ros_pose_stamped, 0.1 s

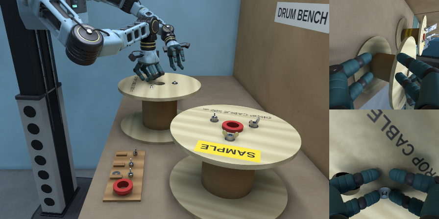R 409 -68 977, 0 0 -100, -77 64 0, 12, tips 19 -14 109, 19 14 109, -19 14 109, -19 -13 108. L 521 152 1005, 32 -78 -54, 10 -54 84, 38, tips 19 27 131, 19 -27 131, -19 -27 131, -19 27 131. Base. Camera 571 -1084 1299, -9 91 -40, 100 10 0
right_pose: {position: {x: 0.4092, y: -0.0684, z: 0.9775}, orientation: {x: 0.424, y: -0.906, z: 0.001, w: 0.001}}
right_gripper: {position: 0.0117}
right_thumb: {thumb_x: 0.0188, thumb_y: -0.0139, thumb_z: 0.1090}
right_index: {index_x: 0.0186, index_y: 0.0141, index_z: 0.1089}
right_middle: {middle_x: -0.0186, middle_y: 0.0141, middle_z: 0.1093}
right_ring: {ring_x: -0.0186, ring_y: -0.0135, ring_z: 0.1080}
left_pose: {position: {x: 0.5207, y: 0.1516, z: 1.0045}, orientation: {x: 0.869, y: 0.121, z: 0.118, w: 0.465}}
left_gripper: {position: 0.0376}
left_thumb: {thumb_x: 0.0187, thumb_y: 0.0268, thumb_z: 0.1307}
left_index: {index_x: 0.0186, index_y: -0.0271, index_z: 0.1309}
left_middle: {middle_x: -0.0186, middle_y: -0.0268, middle_z: 0.1312}
left_ring: {ring_x: -0.0186, ring_y: 0.0270, ring_z: 0.1308}
base: {forward: 0.0000, left: 0.0000, turn_left: 0.000}

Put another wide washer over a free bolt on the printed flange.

right_pose: {position: {x: 0.4092, y: -0.0684, z: 0.9773}, orientation: {x: 0.424, y: -0.906, z: 0.001, w: 0.001}}
right_gripper: {position: 0.0175}
right_thumb: {thumb_x: 0.0188, thumb_y: -0.0179, thumb_z: 0.1090}
right_index: {index_x: 0.0186, index_y: 0.0181, index_z: 0.1089}
right_middle: {middle_x: -0.0186, middle_y: 0.0121, middle_z: 0.1053}
right_ring: {ring_x: -0.0186, ring_y: -0.0105, ring_z: 0.1040}
left_pose: {position: {x: 0.5208, y: 0.1519, z: 1.0044}, orientation: {x: 0.870, y: 0.121, z: 0.118, w: 0.464}}
left_gripper: {position: 0.0383}
left_thumb: {thumb_x: 0.0187, thumb_y: 0.0275, thumb_z: 0.1307}
left_index: {index_x: 0.0186, index_y: -0.0282, index_z: 0.1307}
left_middle: {middle_x: -0.0186, middle_y: -0.0276, middle_z: 0.1304}
left_ring: {ring_x: -0.0186, ring_y: 0.0269, ring_z: 0.1309}
